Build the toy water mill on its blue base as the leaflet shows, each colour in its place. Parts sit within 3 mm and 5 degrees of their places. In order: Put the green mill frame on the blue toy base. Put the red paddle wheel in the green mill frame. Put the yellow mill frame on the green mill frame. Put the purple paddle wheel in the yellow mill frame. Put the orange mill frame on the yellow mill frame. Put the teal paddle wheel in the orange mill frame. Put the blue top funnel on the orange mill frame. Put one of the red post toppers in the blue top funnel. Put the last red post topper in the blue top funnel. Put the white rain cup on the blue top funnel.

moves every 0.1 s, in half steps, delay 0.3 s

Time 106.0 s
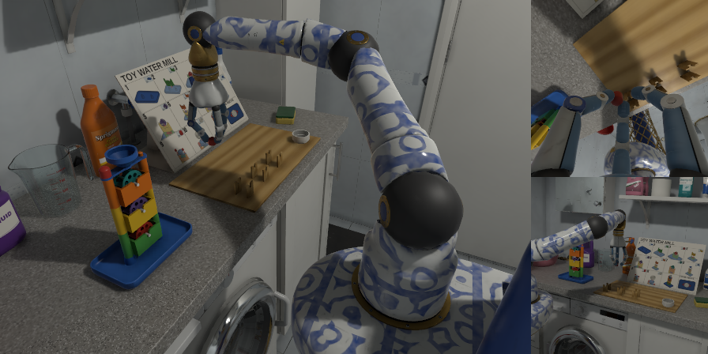C533 R465601457500600501600500500022t500483647i524514646m495510648e543550434

R455452421
R456452419497502500500e455482474
R455452421497502500500
R455452424
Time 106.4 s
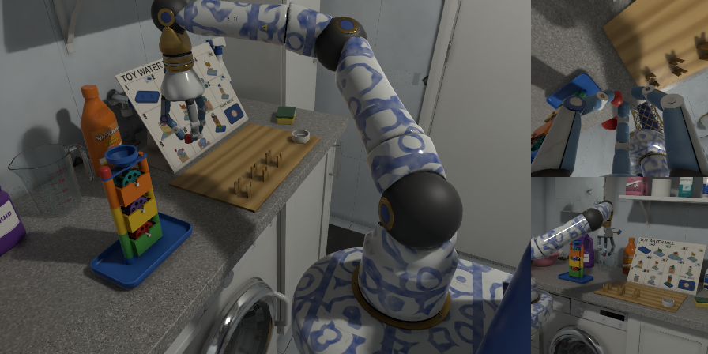C533 R455591439500600501600500499022t500483647i524514646m495510648e535543429

R458454426
R465462436500502500500
R472470451
R481480466
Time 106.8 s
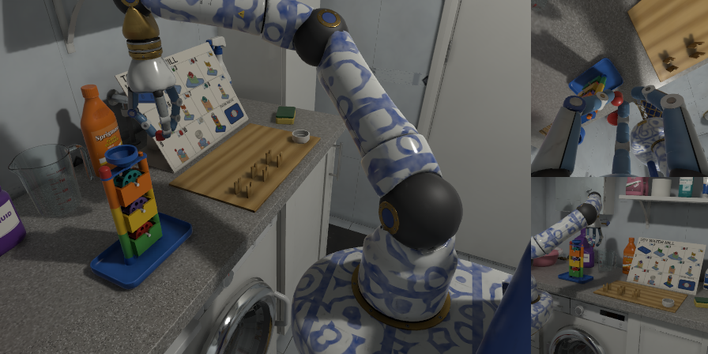C533 R445580421500600500600500498022t500483647i524514646m495510648e524538422

R488488479
hold
hold
R500500500
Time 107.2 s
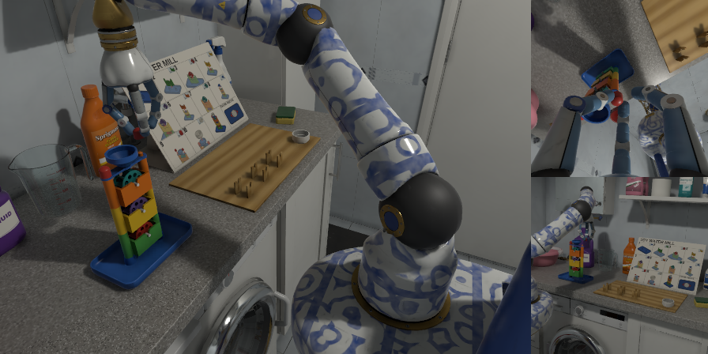C533 R440574412501600500600499497022t500483647i524514646m495510648e517535415

hold
hold
hold
R503506492499502502500
R508512483497502500500
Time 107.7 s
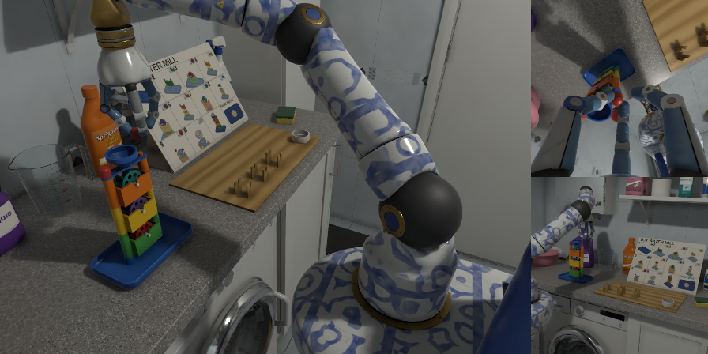C533 R439574411501600500600499497022t500483647i524514646m495510648e516535414

R506520485
R503526490
R501524496
R501520498
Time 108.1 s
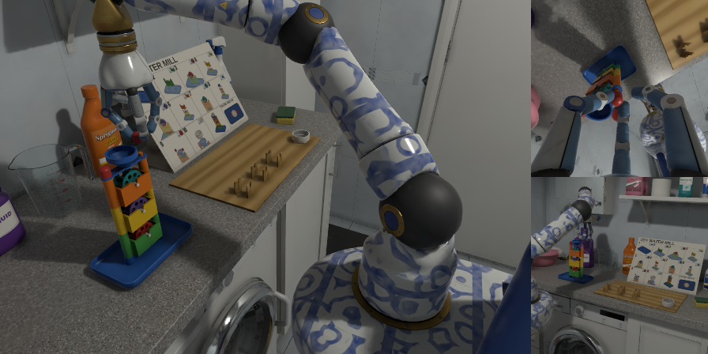C533 R440576409500600499600500497022t500483647i524514646m495511648e517535415

R500516500
R500512500
R500508500
hold
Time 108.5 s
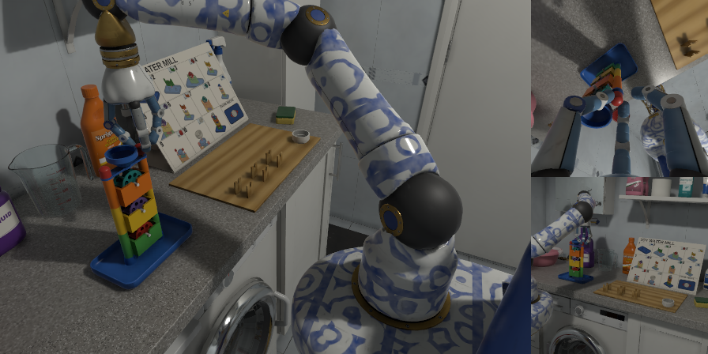C533 R440581408500600499600500497022t500483647i524514646m495511648e518536417

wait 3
R500500500t500500499m503494498
Rt500501500m501500500
R500498500t500499500i501501500m499501500
Ri502501500m498501500
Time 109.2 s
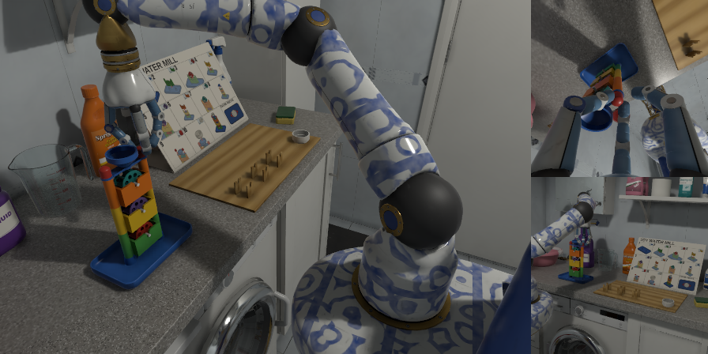C533 R440582408500600499600500497022t500483647i524514646m495511648e519536417

R502498501t500498500i503502500m497500500
R502494501t500498500i503502500m497501500
R500482500t500491499i507504500m488503499e496500499
R504470501500502500500t500487499i511506500m480506499e501496496
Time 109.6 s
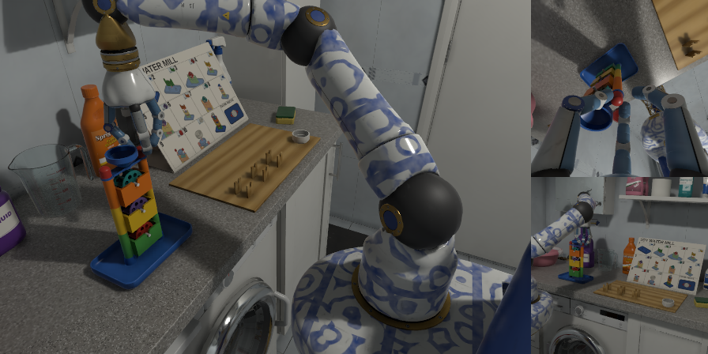C533 R440582408500600499600500497026t500481647i525515646m494513648e519536417

R527468510504510505500t500484499i515508500m476507499e535480504
R555472524508518509500t500484500i516509500m478508499
R569494544510522510500t500483500i517509500m481508499
R569518564510526513500i511506500
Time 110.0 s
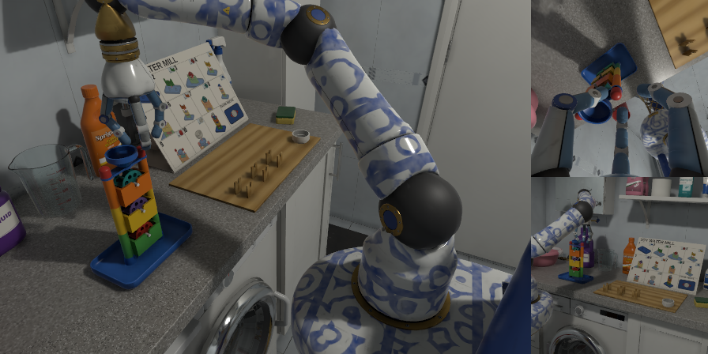C533 R441577408500600499600500495047t500470647i534520647m480516647e519536417

R566528575510526513500i504503500
R565530576512526511500i499500500e590502517
R562532574512526511500i497499500
R562534577510526513500i496498500
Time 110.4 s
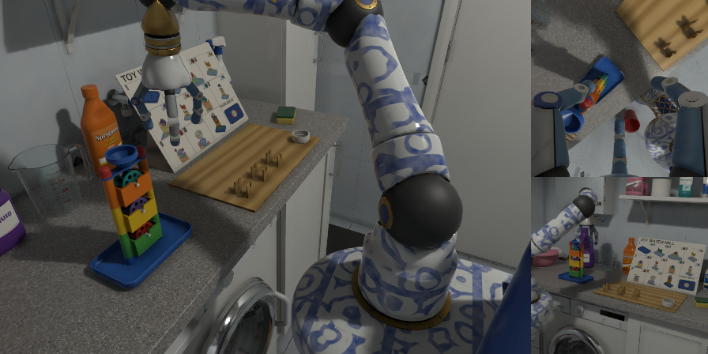C533 R456578420491599509597511477087t500452647i551529647m459524646e538530420

R565532576510528513500i496497500
R565532576512528511500i496497500
R561532576512526511500i496497500e568510496
R561532576512526511500e565516496
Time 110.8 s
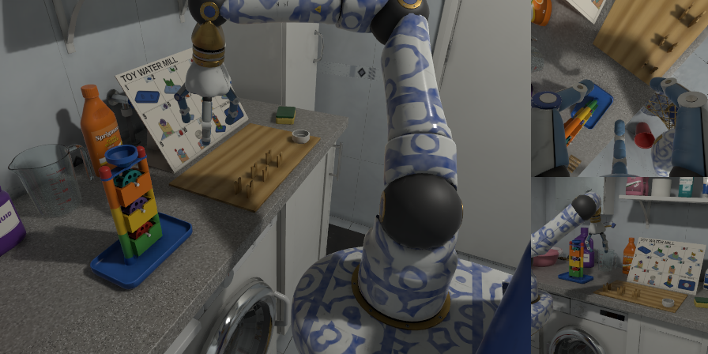C533 R469585437484597520589523460087t500451647i548528647m458525646e558530423

R563532575513526512500i498499500e562514494
R563532575513526512500e557512490
R562532574513528512500e553514490
R562534574513528512500
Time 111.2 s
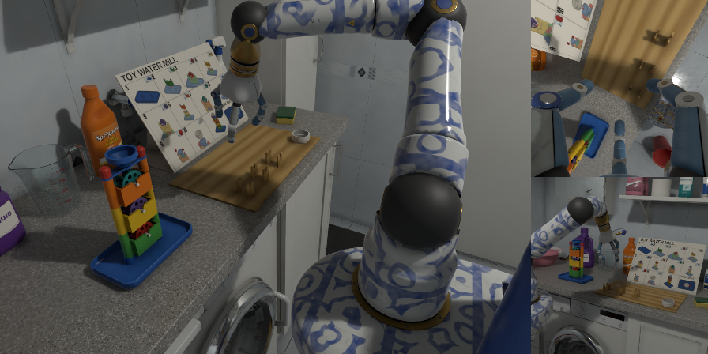C533 R483592454480593531576535445084t500451647i544525647m458525646e574533422

R564532575513526512500
R564532575512526511500
R562534577513526512500e534522498
R562534577513528512500e532526501
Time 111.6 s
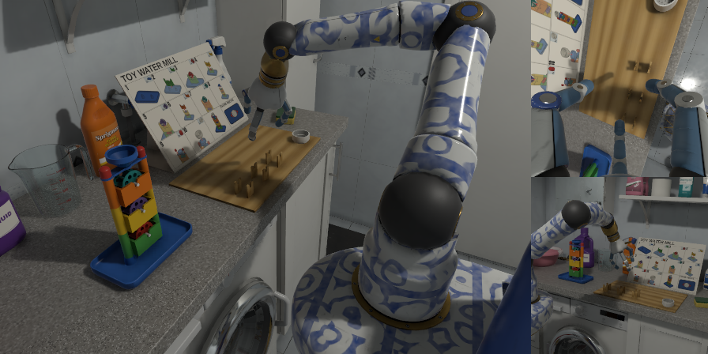C533 R497599471479587544559547435083t500451647i543525647m458525646e586536420

R562534574513528512500e526526502
R559532574513526512500e525528504
R559532574513526512500e521530506
R559532572512526511500e518534509
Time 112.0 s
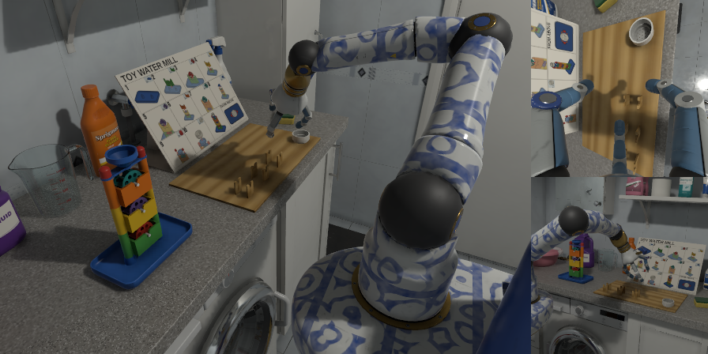C533 R511607489481581556540558429083t500451647i543525647m458525646e594541420

R550526560510522510500e513532510
R538520549510518507500e508526509
R525514534506512505500
R514510518505506504500
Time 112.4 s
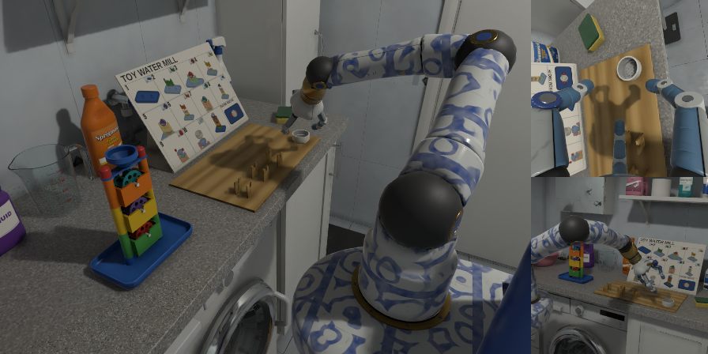C533 R524614505485574565520567428083t500451647i543525647m458525646e598548421

R507504508504504501500
hold
hold
hold
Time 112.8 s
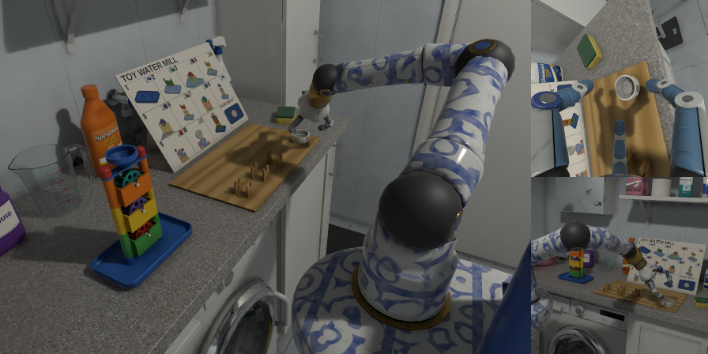C533 R529616512488571569512570430083t500451647i543525647m458525646e600552422

hold
R496508509
R493518520
R489532532500498500500
R488538539
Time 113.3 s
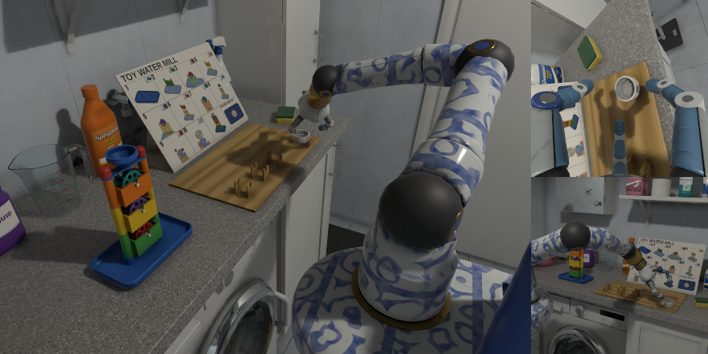C533 R529616512488571570512571430083t500451647i543525647m458525646e600552422

R491538536
R494528528
R497518520
R498512513
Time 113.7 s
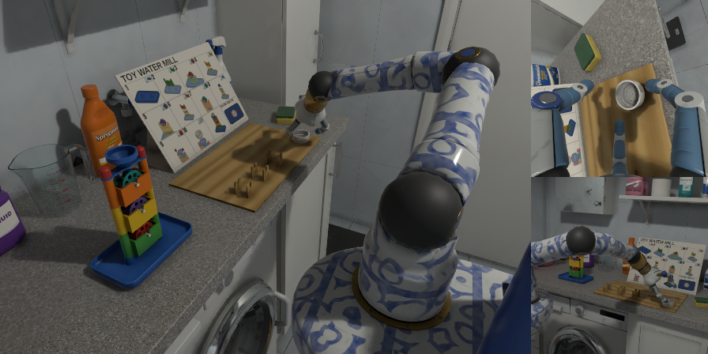C533 R527623518488571569512570430083t500451647i543525647m458525646e596557427

R498508506
hold
hold
hold
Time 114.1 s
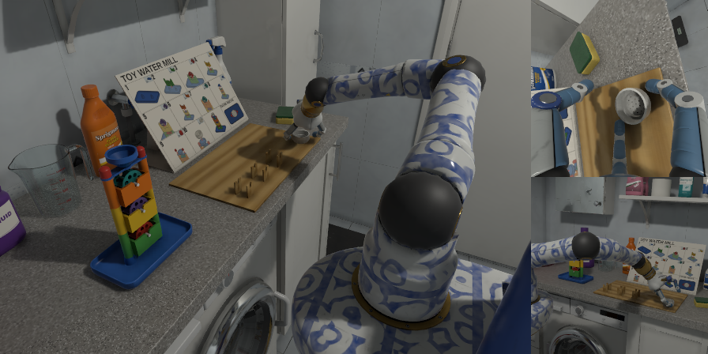C533 R526628523488571569512571430083t500451647i543525647m458525646e594561430

hold
Ri486492500m513492501
Rm512493501
Ri486492500m513493501
Ri487493499m513493499
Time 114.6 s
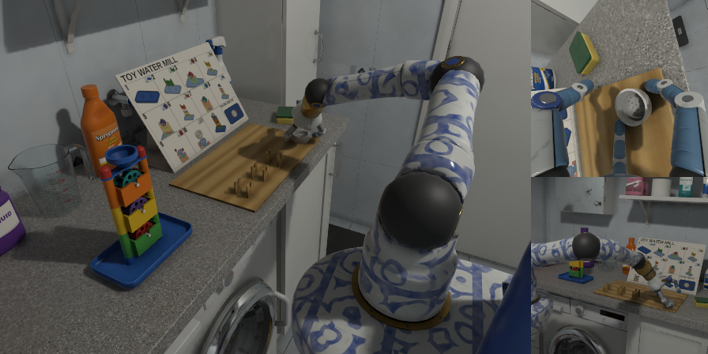C533 R526628523488571570512571430083t500451647i543525647m458524646e593562430

Ri485494498m515493498
hold
Ri485498498m514497498
Rm514499498
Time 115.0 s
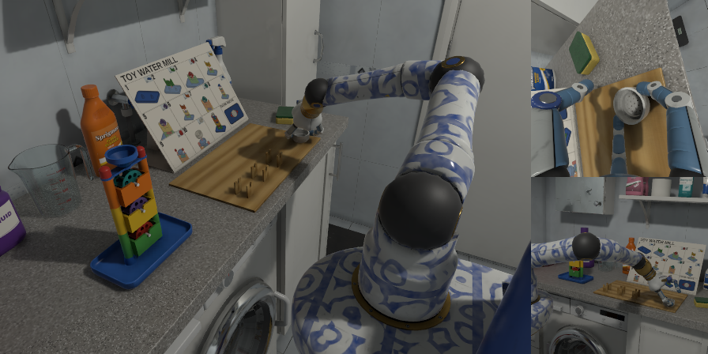C533 R526628523488571570512571430067t500450647i533516648m467517648e593562430

hold
hold
R500482500e501496498
R496464495500496500500e506484492
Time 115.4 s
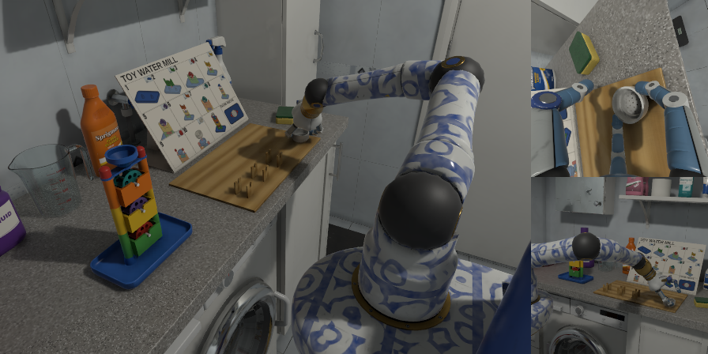C533 R526628523488571570512571430066t500450647i533515649m467515649e593562430

R484450471500490500500e510468483
R468442446500484500500e515458474
R457444428499482502500e513458472
R451454418499480502500e512462474
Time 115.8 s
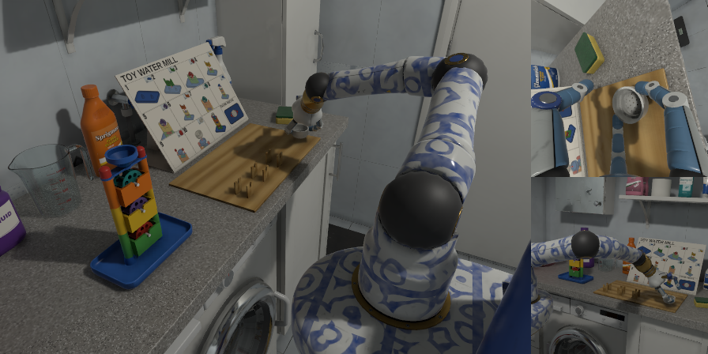C533 R525623522486571569514571431066t500450647i533515649m467516649e594560429

R448460416498478499500e508464476
R447464415498478499500e504466478
R445464414499480502500e504468478
R445464414499480502500e500470480
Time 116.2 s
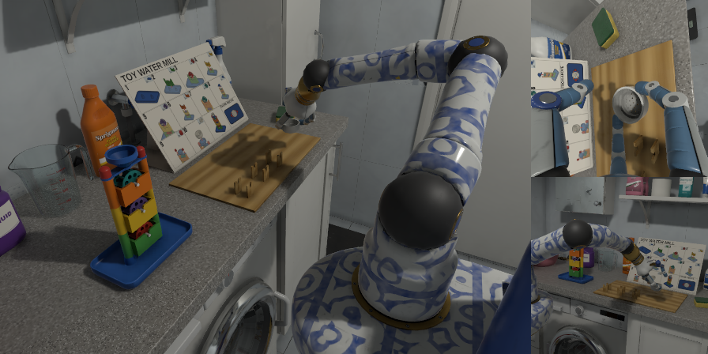C533 R515611506476570567523571434066t500450647i533515649m467516649e597551424

R446464412497478500500e499472482
R446464412497478500500e498474483
R445464414499480502500e494476485
R445464414499480502500e490476487
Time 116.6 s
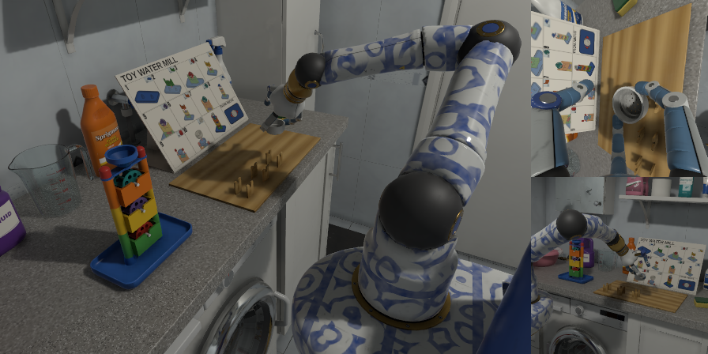C533 R503603486466570563534571438066t500450647i533515649m467516649e598544419

R446464412497478500500e487476490
R445464414497478500500e485480494
R443464412499478502500e481482496
R445464414499478502500e480482497
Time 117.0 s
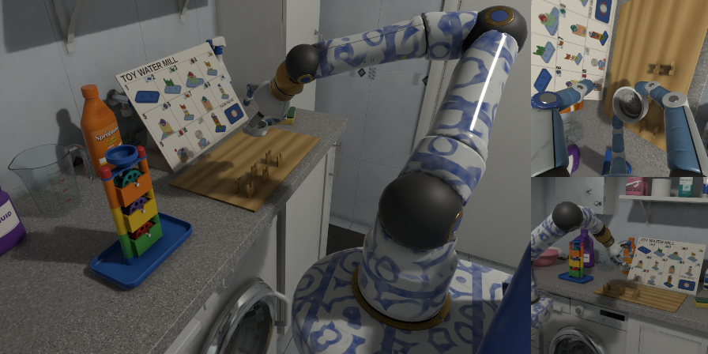C533 R491595467457570557543571444066t500450647i533515649m467516649e596538415

R446462412500478500500e476482499
R445462411500478500500
R445464414497478500500
R445464414497478500500
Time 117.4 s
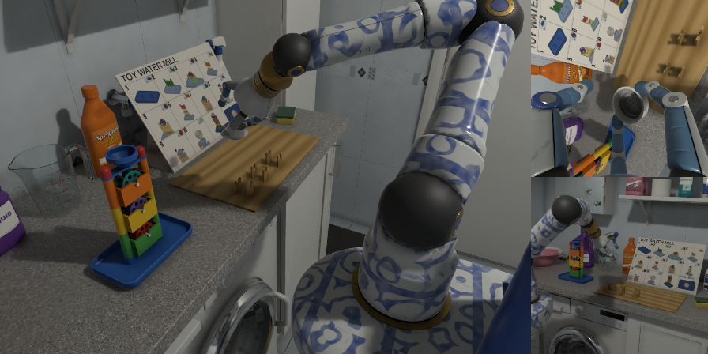C533 R479587447449571549551571451066t500450647i533515649m467516649e592533414

R445464414499480502500
R445462411499478502500
R445464414499478502500
R447464415499478502500
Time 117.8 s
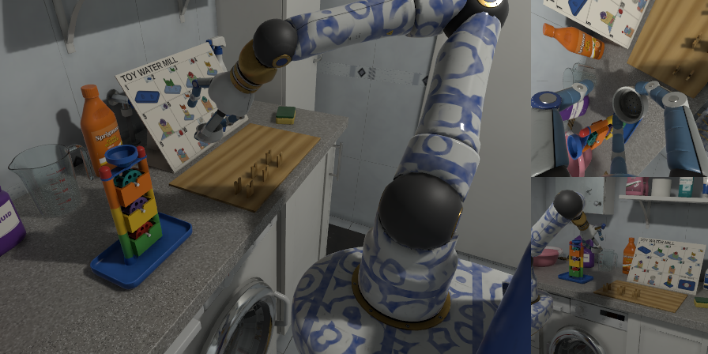C533 R467580428442571540558571460066t500450647i533515649m467516649e585528413

R448464416500480500500
R450464420500480500500
R456470429499482502500
R465476444499486502500
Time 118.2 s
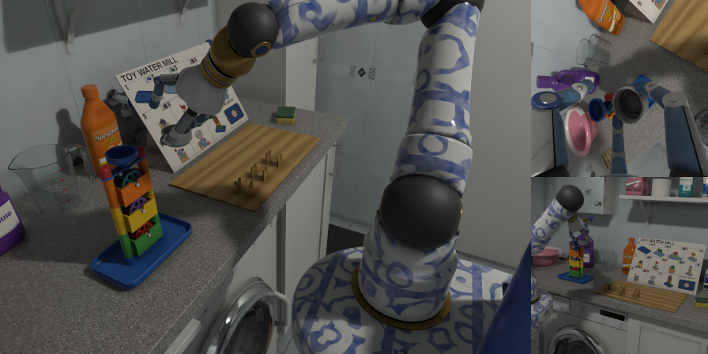C533 R455572408436571531564571469066t500450647i533515649m467516649e574523413

R476482462499490502500
R487490478
R494496491500498500500
R498498496500498500500
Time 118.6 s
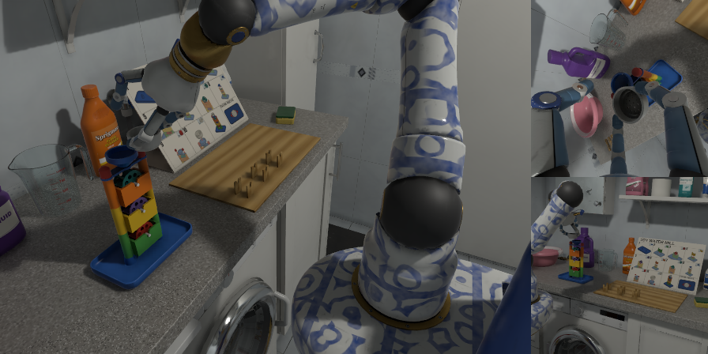C533 R446566394433571523567571477066t500450647i533515649m467516649e563519411

R500500500
hold
hold
hold
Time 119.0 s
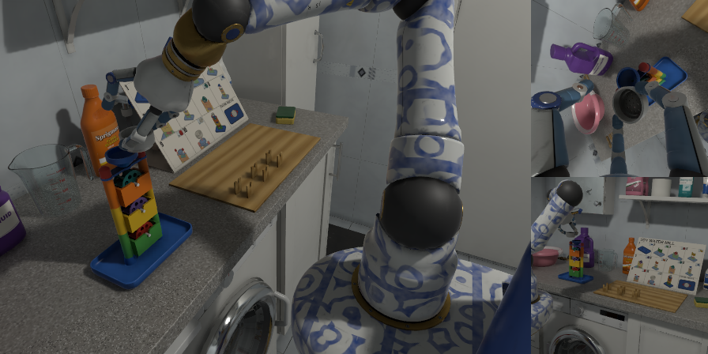C533 R445565391433571522567571478066t500450647i533515649m467516649e561519410

R488500509
R474502515
R459508522
R452512527498500499500
R460518523
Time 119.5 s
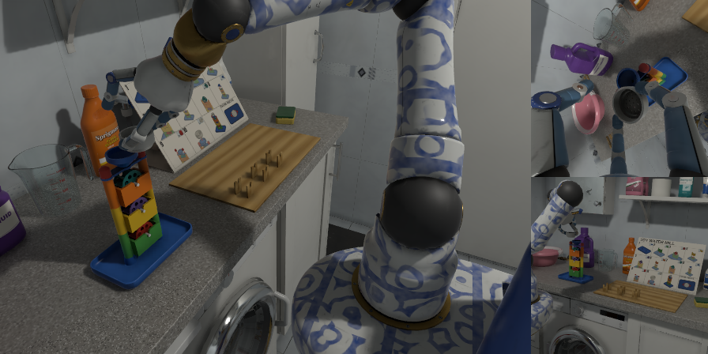C533 R444565392433571522567571478066t500450647i533515649m467516649e561519411

R474522515
R488520506
R496518502
R500518500
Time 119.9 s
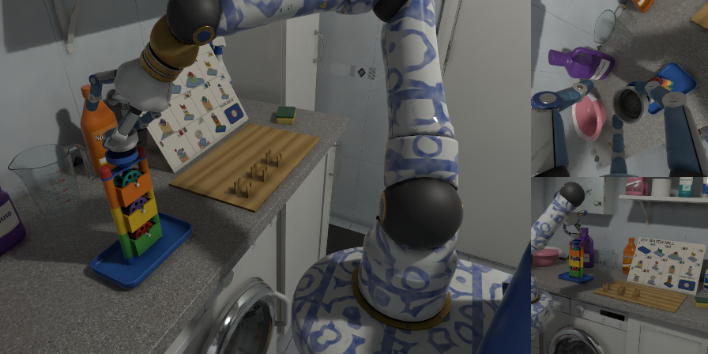C533 R435568397433572520568570477066t500450647i533515649m467516649e553519411

R502514501
R500508500
hold
R500502500
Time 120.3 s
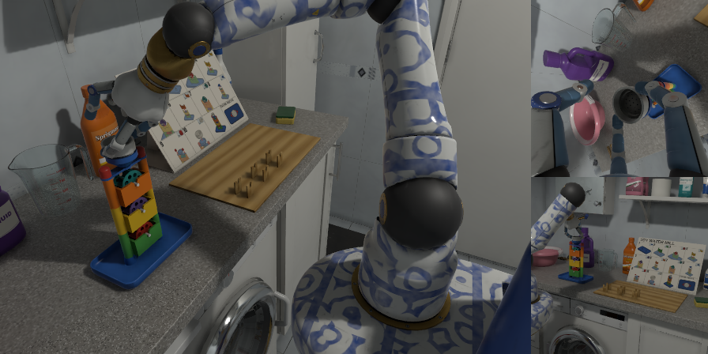C533 R433572398433571521568570477066t500450647i533515649m467516649e551519411

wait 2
R500498500i493500499m507499499
R500496500i500500501m501500500
Rt500499500i501500500m499500500
R500496500t500498500i501501500m499501500
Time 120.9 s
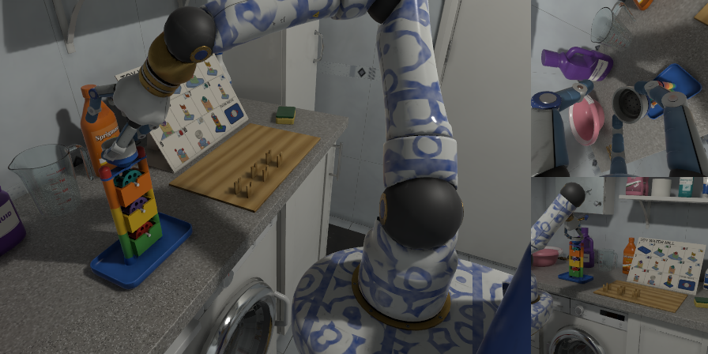C533 R433573398433571521568570477066t500450647i533514649m466515649e551519411

Rt500497500i501501499m498501500
R503496500t500496500i502502499m498502499
R512488497t500492500i507507498m492506498
R526480495t500487500i515512498m486511498
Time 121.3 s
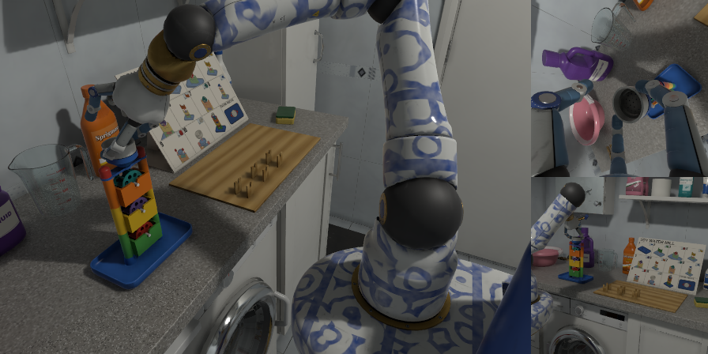C533 R433572398433571521568570477069t500449647i535515649m465516649e551519411

R548466509t500484500i517513498m484513498
R566454525t500484500i517512499m484512499
R573452542t500487500i514510499m486509499
R570460553t500492500m491506500
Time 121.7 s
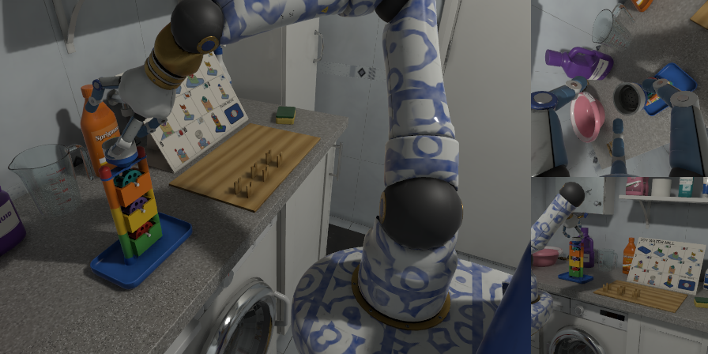C533 R437569398433571521568570478093t500438647i544523648m455524648e554519411

R562470551
R549478544t500501500m499501500
R533484530t500504500
R518492519t500505500
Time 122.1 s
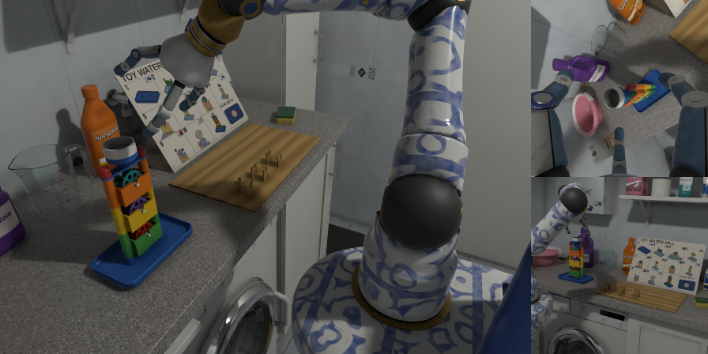C533 R453559407433571521567571478129t500422647i560534647m439535647e570525416

R508496509t500505500
Rt500504500
hold
hold
